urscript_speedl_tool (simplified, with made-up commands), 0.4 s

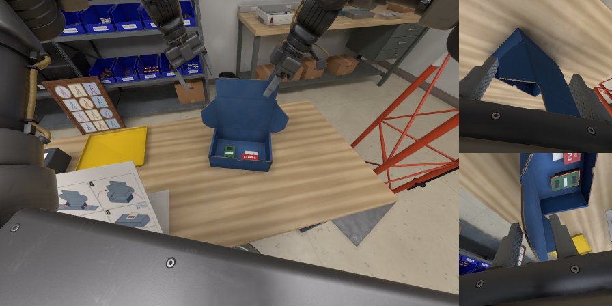R 125 280 470, -37 93 6, -12 2 -99, 38. L -109 285 536, 34 94 -4, 83 -28 48, 96. Base. Head 10 54. Camera 560, 0 80 59, 100 0 0

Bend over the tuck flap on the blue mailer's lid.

right: speedl(in_tool([0.001, -0.001, 0.005, 0.01, 0.00, 0.00]), a=5)
right: rq_move(178)
left: speedl(in_tool([0.000, 0.000, 0.000, 0.00, 0.00, 0.00]), a=5)
left: rq_move(33)
set_base([0.000, 0.000, 0.000])
set_head([0.00, 0.00])
